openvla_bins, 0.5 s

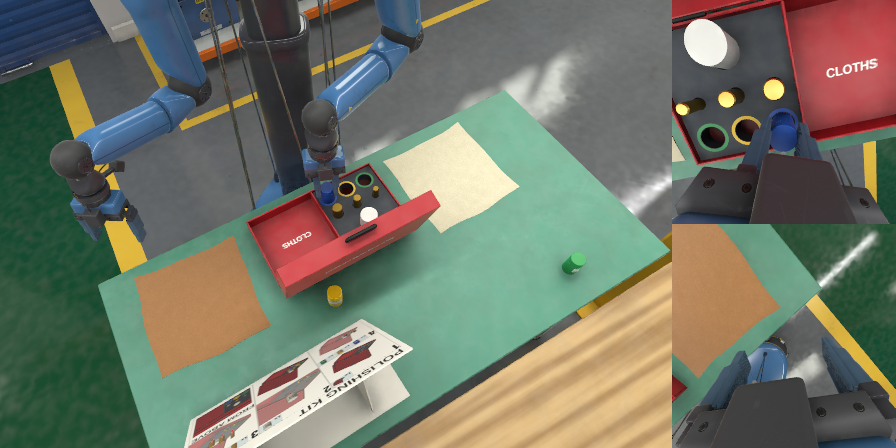R -495 22 1037, 2 65 76, -100 -3 6, 94. L -23 -86 1138, 6 63 78, -99 12 -2, 32. Base. Camera 1843, -4 -48 -88

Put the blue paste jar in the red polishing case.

128 128 128 128 128 128 255 128 133 137 128 128 128 60 128 128 128
